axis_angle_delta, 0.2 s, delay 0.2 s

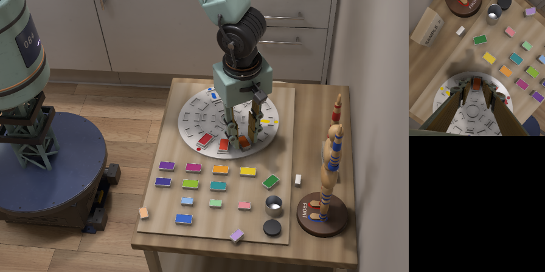R 805 -276 53, 0 0 -100, -86 -50 0, 38. Camera 903 -1215 1129, -14 65 -75, 99 14 -6

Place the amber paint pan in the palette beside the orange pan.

position: -1.0 -1.8 1.8; rotation: 0.00 0.02 1.00 12.1
